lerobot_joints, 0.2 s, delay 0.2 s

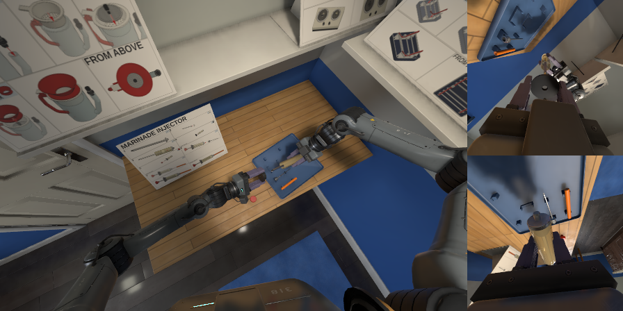R joints 70 60 -98 87 -60 21 9, 426 -315 148, -15 47 -87, -96 -30 1, 32. L joints 21 25 -74 95 -3 4 152, 371 -149 177, 30 -94 -16, 59 5 80, 53. Torso joints 786. Base. Head -9 69. Camera 215 -8 873, 36 -5 -93, -15 -99 0
{"right_j1.pos": 69.7, "right_j2.pos": 59.9, "right_j3.pos": -98.1, "right_j4.pos": 86.5, "right_j5.pos": -59.6, "right_j6.pos": 20.7, "right_j7.pos": 8.7, "right_grip.pos": 34, "left_j1.pos": 21.0, "left_j2.pos": 24.9, "left_j3.pos": -73.5, "left_j4.pos": 94.9, "left_j5.pos": -3.2, "left_j6.pos": 4.2, "left_j7.pos": 152.1, "left_grip.pos": 56, "t1.pos": 786.1, "forward.pos": 0.0, "left.pos": 0.0, "turn_left.pos": 0.0, "pan.pos": -8.6, "tilt.pos": 68.9}

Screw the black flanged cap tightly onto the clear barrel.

{"right_j1.pos": 69.7, "right_j2.pos": 59.9, "right_j3.pos": -98.1, "right_j4.pos": 86.5, "right_j5.pos": -59.7, "right_j6.pos": 20.8, "right_j7.pos": 8.7, "right_grip.pos": 0, "left_j1.pos": 22.8, "left_j2.pos": 17.2, "left_j3.pos": -73.4, "left_j4.pos": 87.1, "left_j5.pos": -4.5, "left_j6.pos": 4.1, "left_j7.pos": 151.4, "left_grip.pos": 45, "t1.pos": 786.2, "forward.pos": 0.0, "left.pos": 0.1, "turn_left.pos": 0.0, "pan.pos": -8.5, "tilt.pos": 68.8}
